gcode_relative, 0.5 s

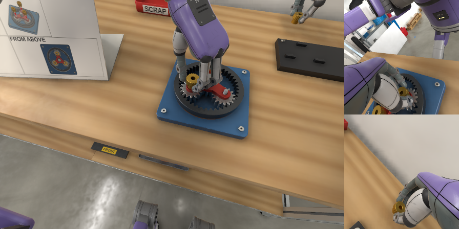R 744 -211 57, 0 0 -100, 95 30 0, 20, tips 15 29 125, 23 65 125, 7 63 125, -11 43 55. L 412 37 66, 0 0 -100, 58 82 0, 20, tips 23 -30 124, 24 -66 125, 5 -64 124, -10 -43 56. Base. Head 15 60. Camera 189 18 303, 49 13 -86, 26 -96 0

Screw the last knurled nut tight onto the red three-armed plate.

T1 G91 G1 X-80.3 Y43.6 Z34.8 A0.1 B0.1 C27.8 S5.0
T2 G91 G1 X-9.9 Y41.1 Z26.4 A0.2 B0.1 C12.2 S35.1
T2 M100 (thumb) -6.2 8.6 0.2
T2 M100 (index) 0.3 -5.9 0.0
T2 M100 (middle) 0.8 -9.1 0.8
T2 M100 (ring) 0.0 2.5 7.3
